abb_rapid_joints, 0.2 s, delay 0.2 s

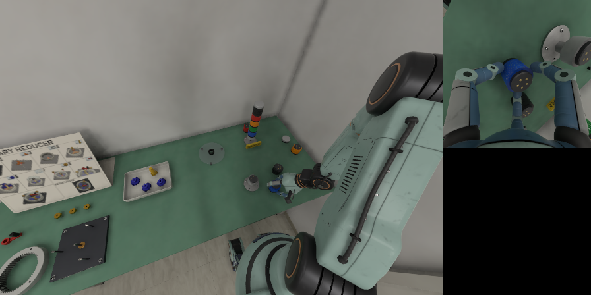R joints 39 36 140 93 29 -154, 275 -116 33, 27 33 -91, 89 29 36, 52, tips 0 -34 146, 30 17 147, -30 17 146. Torso joints 286. Base. Camera 45 197 748, 58 -10 -81, -17 -99 0
MoveAbsJ [39.4,36.0,140.3,93.4,29.5,-153.7], vmax, fine, tool0;
g_MoveTo 52.5;
Set_thumb [0.0,-34.1,146.4];
Set_index [29.6,17.2,146.8];
Set_middle [-29.8,17.3,146.4];
Set_torso [286.2];
Set_base [0.0,0.0,0.0];

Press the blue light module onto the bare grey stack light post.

MoveAbsJ [39.2,37.4,140.0,95.8,29.4,-156.1], vmax, fine, tool0;
g_MoveTo 30.8;
Set_thumb [0.0,-12.5,138.3];
Set_index [1.6,1.4,132.6];
Set_middle [-2.1,0.9,133.2];
Set_base [-0.2,0.1,0.0];
